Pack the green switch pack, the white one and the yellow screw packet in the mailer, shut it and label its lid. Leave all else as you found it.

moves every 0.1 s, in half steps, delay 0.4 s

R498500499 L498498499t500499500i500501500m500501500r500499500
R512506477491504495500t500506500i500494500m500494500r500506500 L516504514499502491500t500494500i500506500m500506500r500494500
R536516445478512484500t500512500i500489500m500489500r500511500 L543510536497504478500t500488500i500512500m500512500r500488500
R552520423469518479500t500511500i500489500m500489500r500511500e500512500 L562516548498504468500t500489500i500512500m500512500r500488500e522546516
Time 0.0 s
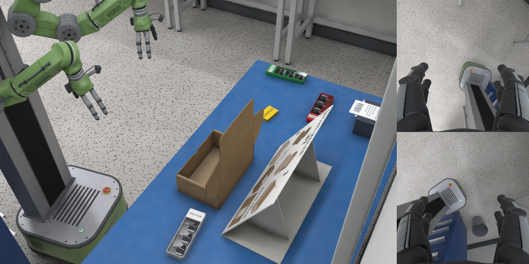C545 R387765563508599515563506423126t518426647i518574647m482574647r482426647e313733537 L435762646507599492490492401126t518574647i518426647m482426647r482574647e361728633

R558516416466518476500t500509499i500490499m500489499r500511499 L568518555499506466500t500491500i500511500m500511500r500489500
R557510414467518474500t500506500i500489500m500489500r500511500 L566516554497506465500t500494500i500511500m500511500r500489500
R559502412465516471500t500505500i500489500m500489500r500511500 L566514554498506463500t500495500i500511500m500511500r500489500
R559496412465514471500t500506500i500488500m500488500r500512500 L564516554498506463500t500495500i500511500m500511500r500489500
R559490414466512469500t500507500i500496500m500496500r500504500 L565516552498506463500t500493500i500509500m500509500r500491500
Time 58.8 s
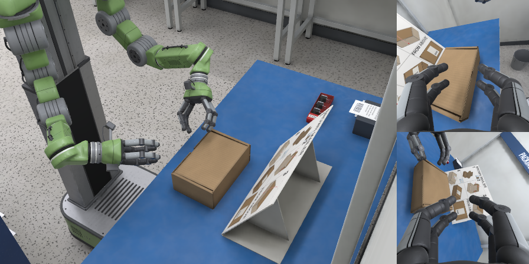C545 R457734469595526519532416455023t518480646i518520647m482520647r482480647e369743524 L488745511491555417409530530043t519529647i518470647m482470647r482531647e438741610

L523388476504502506500t500496500i500506499m500505499r500494499
L523390476504500506500t500491498i500513497m500512497r500488497
L525390477504500506500t499500500i500501500m500501500r500499500
L518414483502500505500t500495499i500507498m500507499r500492498
L506456494t500504502i500493503m500493503r500506503
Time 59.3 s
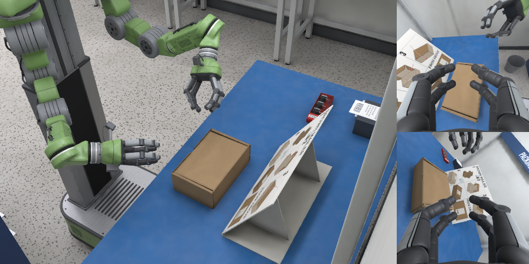C545 R457734469595526519532416455023t518480646i518520647m482520647r482480647e369743524 L494719505486558420408523533028t519522646i518478646m482478646r482522646e452721598

L499488502500500500500r500505502
Li500494502m500494502
hold
Lt500501500 B501502499
B504508497
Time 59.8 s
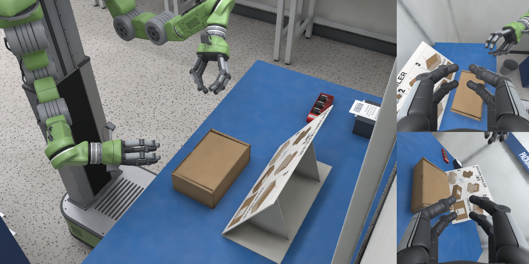C545 R457734469595526519532416455023t518480646i518520647m482520647r482480647e369743524 L498702501484560422408519534025t519521646i518480647m482480646r482520646e459706592

B509517494
B514527491
B519535488
B523542485
B526548483
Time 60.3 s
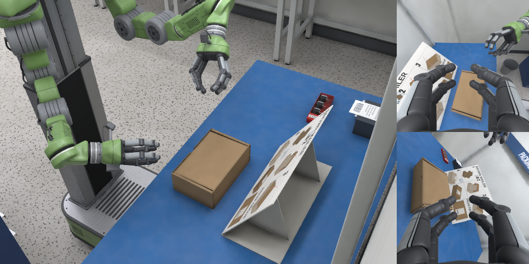C545 R458734469595525519531416455023t518480646i518520647m482520647r482480647e371743526 L499702501483560422408519535027t519522647i518478647m482478647r482522647e462706593

B529553481
B531557480
B532559479
B533560478
B533560478
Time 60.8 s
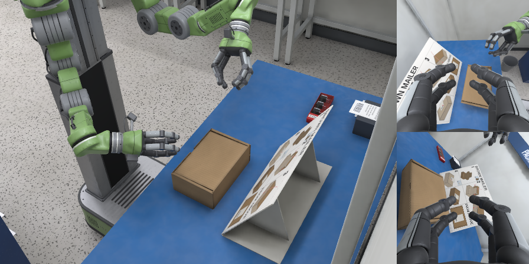C545 R475734478596526513529416453023t518480646i518520647m482520647r482480647e390743539 L518702507479560423410519540027t519522647i518478647m482478647r482522647e485706600

B532558479
B530554481
B527550483
L494498500 B524545484
B520537486
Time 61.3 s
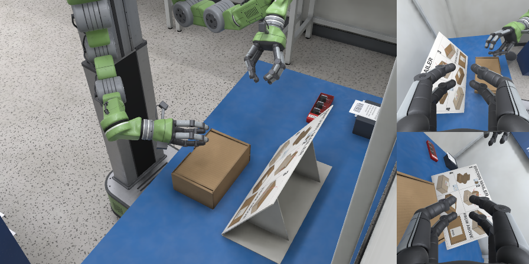C545 R497734487596526505525416451023t518480646i518520647m482520647r482480647e417743554 L542702512472560425414519547027t519522647i518478647m482478647r482522647e516706608

B516529489
B511521493
B507513496
hold
hold
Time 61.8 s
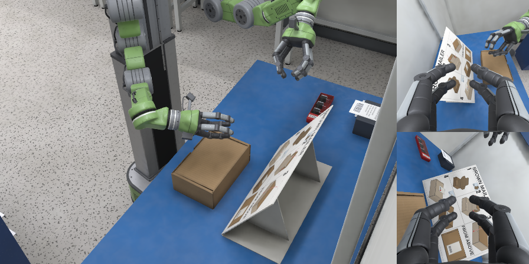C545 R513734492596526500523416450023t518480646i518520647m482520647r482480647e437743564 L560702515468560426416519552027t519522647i518478647m482478647r482522647e539706612

hold
hold
hold
hold
hold
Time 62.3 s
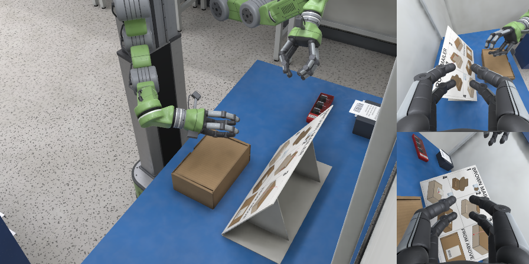C545 R514734492597526499522416450023t518480646i518520647m482520647r482480647e440743565 L561702515468560427417519552027t519522647i518478647m482478647r482522647e542706612

hold
hold
hold
R526508522515506501500t500498500i500502500m500502500r500498500
R555516542528512503500
